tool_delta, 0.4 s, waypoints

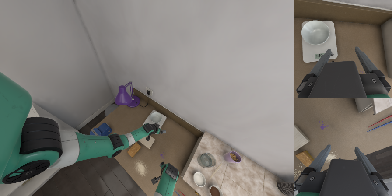R 112 833 6, 0 100 0, 33 0 -94, 80. L 116 836 310, 46 83 32, 79 -21 -58, 80. Base. Camera 968, 0 79 61, 100 0 0

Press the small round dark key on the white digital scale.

R500500551500501500500 L472489544500500500500 B500500500
